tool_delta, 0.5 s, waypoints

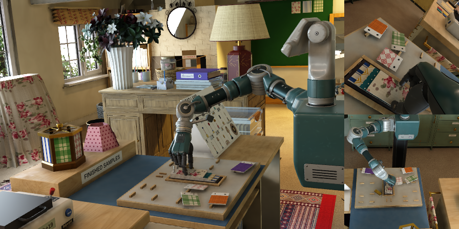R 27 536 1487, 11 99 9, -38 12 -92, 26, tips 16 16 124, 15 69 125, 6 45 63, -10 42 56, -22 41 51. Camera 597, -1 21 98, 100 6 0

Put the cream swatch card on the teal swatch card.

R501499502501500500508t500496500i501512500m500500509r500498507l501498507
